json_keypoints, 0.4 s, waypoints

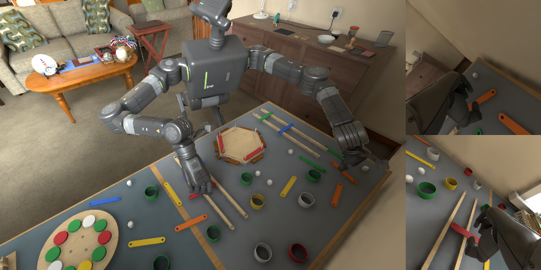R 603 -243 39, 0 0 -100, 98 21 0, 13, tips 17 27 106, 17 66 108, 7 43 74, -10 40 66, -21 39 60. L 701 293 33, 0 0 -100, 5 -100 0, 14, tips 18 -27 106, 17 -67 108, 6 -44 74, -10 -40 66, -21 -39 59. Base. Camera 940 -333 637, -68 20 -70, 31 95 -3
{"right": {"points": [603.5, -243.0, 159.3, 587.3, -246.7, 39.3, 619.2, -239.8, 39.3], "thumb": [17.5, 27.1, 106.4], "index": [17.3, 66.3, 107.5], "middle": [6.6, 43.1, 73.7], "ring": [-9.6, 40.0, 65.9], "little": [-21.0, 38.9, 59.8]}, "left": {"points": [700.8, 292.8, 153.0, 701.6, 276.2, 33.0, 699.9, 309.7, 33.0], "thumb": [17.6, -26.8, 106.5], "index": [17.2, -67.0, 108.2], "middle": [6.4, -43.7, 73.9], "ring": [-9.6, -40.0, 66.0], "little": [-21.0, -39.3, 59.5]}, "base": [0.0, 0.0, 0.000]}

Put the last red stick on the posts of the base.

{"right": {"points": [604.2, -241.0, 125.3, 588.3, -244.1, 5.3, 620.7, -237.1, 5.4], "thumb": [17.5, 26.5, 107.2], "index": [17.2, 66.2, 107.5], "middle": [6.5, 43.1, 73.9], "ring": [-9.6, 40.1, 65.4], "little": [-20.8, 38.8, 59.8]}, "left": {"points": [700.8, 292.7, 153.1, 701.6, 276.0, 33.0, 699.9, 309.8, 33.1], "thumb": [17.6, -26.7, 106.5], "index": [17.2, -66.9, 108.1], "middle": [6.4, -43.8, 74.1], "ring": [-9.6, -39.9, 66.0], "little": [-21.6, -39.3, 58.9]}, "base": [0.0, 0.1, 0.000]}
